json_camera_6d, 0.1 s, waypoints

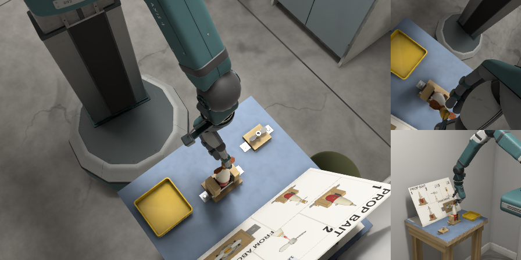R 51 56 885, 34 78 53, -41 -38 83, 20, tips 15 8 124, 20 43 118, 5 43 116. Camera 1022, -2 -39 -92
{"arm": {"position": [0.051, 0.056, 0.885], "rotation": [-0.845, 0.500, -0.188, -0.410, -0.382, 0.828], "gripper": 0.020, "thumb": [0.015, 0.008, 0.124], "index": [0.020, 0.043, 0.118], "middle": [0.005, 0.043, 0.116]}}

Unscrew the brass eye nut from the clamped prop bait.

{"arm": {"position": [0.055, 0.054, 0.886], "rotation": [-0.922, 0.364, -0.130, -0.293, -0.439, 0.849], "gripper": 0.021, "thumb": [0.015, 0.008, 0.124], "index": [0.020, 0.043, 0.118], "middle": [0.005, 0.044, 0.116]}}
